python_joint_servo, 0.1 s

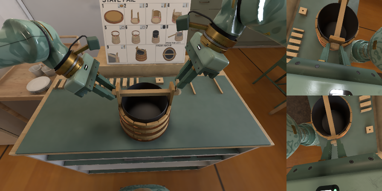R joints 95 46 -65 120 138 -109 21, 418 -122 232, 0 36 -93, 100 0 0, 17. L joints 98 53 -82 124 124 -73 0, 419 93 190, 2 -58 -82, -100 -2 -1, 27. Torso joints 275. Base. Camera 168 -3 484, 62 -2 -78, -3 -100 0
right.servo_j([1.653, 0.807, -1.134, 2.098, 2.410, -1.903, 0.360])
right.gripper.move(0.017)
left.servo_j([1.707, 0.928, -1.431, 2.163, 2.164, -1.280, -0.004])
left.gripper.move(0.027)
torso.move(0.275)
base.move(0.000, 0.000, 0.000)

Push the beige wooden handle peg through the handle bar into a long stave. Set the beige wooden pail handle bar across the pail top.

right.servo_j([1.641, 0.810, -1.135, 2.106, 2.396, -1.896, 0.357])
right.gripper.move(0.000)
left.servo_j([1.707, 0.928, -1.431, 2.163, 2.163, -1.279, -0.004])
left.gripper.move(0.000)
